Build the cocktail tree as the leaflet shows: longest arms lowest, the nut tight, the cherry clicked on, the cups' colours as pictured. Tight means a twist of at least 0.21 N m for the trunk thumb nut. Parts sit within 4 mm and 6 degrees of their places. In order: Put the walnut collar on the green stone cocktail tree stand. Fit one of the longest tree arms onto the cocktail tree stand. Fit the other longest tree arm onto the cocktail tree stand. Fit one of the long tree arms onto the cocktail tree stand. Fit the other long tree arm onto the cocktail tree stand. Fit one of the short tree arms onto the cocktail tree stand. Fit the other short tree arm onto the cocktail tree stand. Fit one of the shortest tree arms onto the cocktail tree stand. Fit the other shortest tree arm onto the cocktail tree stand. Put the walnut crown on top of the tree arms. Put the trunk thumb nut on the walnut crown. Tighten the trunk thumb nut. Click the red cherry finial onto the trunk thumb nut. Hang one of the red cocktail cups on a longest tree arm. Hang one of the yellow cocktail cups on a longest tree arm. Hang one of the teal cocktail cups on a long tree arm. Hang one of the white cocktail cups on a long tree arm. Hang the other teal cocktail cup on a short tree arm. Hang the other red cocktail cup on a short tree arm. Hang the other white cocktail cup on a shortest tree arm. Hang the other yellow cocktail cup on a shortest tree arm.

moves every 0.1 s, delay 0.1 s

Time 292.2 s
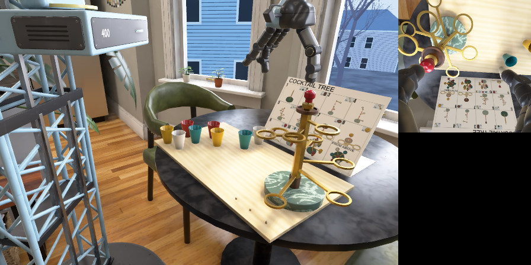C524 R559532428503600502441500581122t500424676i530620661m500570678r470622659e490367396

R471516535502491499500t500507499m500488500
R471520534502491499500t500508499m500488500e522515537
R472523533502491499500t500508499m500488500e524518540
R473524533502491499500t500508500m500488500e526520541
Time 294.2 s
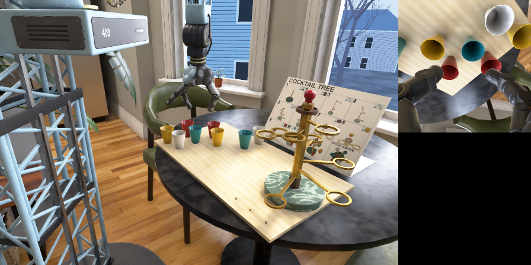C524 R501583501503598518405497530067t500454676i530624657m500544678r470624657e491396473

R475523529502492499500
R477520526502493499500e502530522
R482515520502494500500e506525514
R487510513502496500500e508520508
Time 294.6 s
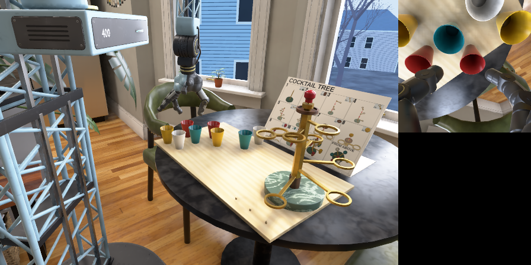C524 R490592514502598520402498518067t500454676i530625657m500544678r470624657e485406487

R493505506
hold
hold
hold
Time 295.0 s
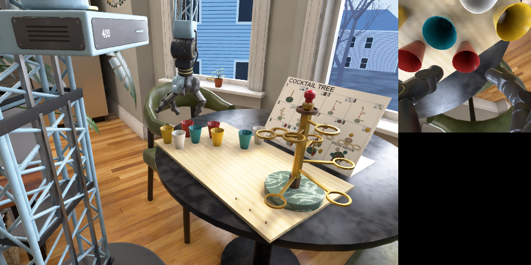C524 R488593516501598521401498516067t500454676i530625657m500544678r470624657e483408490

hold
R497502499
hold
R497502500
hold
R497501499
